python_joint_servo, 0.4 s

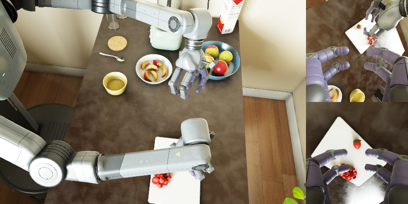R joints 63 19 -34 48 -141 97 -124, 812 -204 79, 9 2 -100, 70 -71 5, 41, tips 22 -32 157, 22 29 156, -22 29 156, -22 -29 156. L joints 73 22 -55 74 87 -88 100, 771 3 223, 4 -52 -85, -59 -70 40, 42, tips 22 33 158, 22 -29 156, -22 -29 156, -22 29 156. Torso joints 549. Camera 688 -554 1068, -4 51 -86, 99 12 2
right.servo_j([1.106, 0.330, -0.596, 0.835, -2.453, 1.686, -2.165])
right.gripper.move(0.041)
right.move_thumb(0.022, -0.032, 0.157)
right.move_index(0.022, 0.029, 0.156)
right.move_middle(-0.022, 0.029, 0.156)
right.move_ring(-0.022, -0.029, 0.156)
left.servo_j([1.278, 0.392, -0.963, 1.292, 1.516, -1.533, 1.745])
left.gripper.move(0.042)
left.move_thumb(0.022, 0.033, 0.158)
left.move_index(0.022, -0.029, 0.156)
left.move_middle(-0.022, -0.029, 0.156)
left.move_ring(-0.022, 0.029, 0.156)
torso.move(0.549)

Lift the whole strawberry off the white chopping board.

right.servo_j([1.184, 0.267, -0.680, 0.662, -2.454, 1.655, -2.200])
right.gripper.move(0.042)
right.move_thumb(0.022, -0.031, 0.156)
right.move_index(0.022, 0.030, 0.156)
right.move_middle(-0.022, 0.030, 0.156)
right.move_ring(-0.022, -0.030, 0.156)
left.servo_j([1.278, 0.393, -0.963, 1.295, 1.515, -1.532, 1.746])
left.gripper.move(0.034)
left.move_thumb(0.022, 0.030, 0.156)
left.move_index(0.022, -0.030, 0.155)
